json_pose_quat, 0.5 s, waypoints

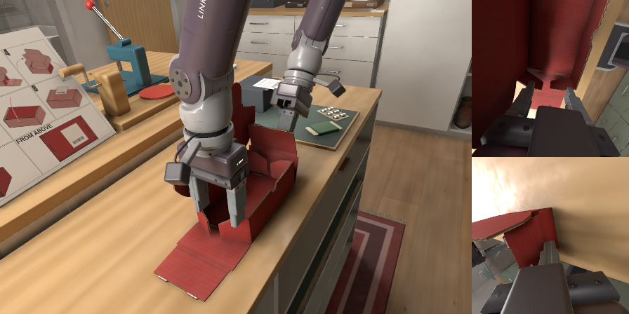R 443 -110 73, 2 59 -81, -1 -81 -59, 0. L 450 115 69, 1 0 -100, -100 3 -1, 62. Base. Camera 206 411 407, 48 -70 -53, -85 -52 -7
{"right": {"position": [0.443, -0.110, 0.073], "rotation": [0.310, -0.951, 0.007, -0.009], "gripper": 0.000}, "left": {"position": [0.450, 0.115, 0.069], "rotation": [0.001, -0.697, 0.717, -0.002], "gripper": 0.062}, "base": [0.000, 0.000, 0.000]}

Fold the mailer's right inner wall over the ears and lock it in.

{"right": {"position": [0.443, -0.085, 0.081], "rotation": [0.292, -0.956, 0.004, -0.005]}, "left": {"position": [0.451, 0.115, 0.060], "rotation": [0.005, -0.698, 0.716, -0.005]}}
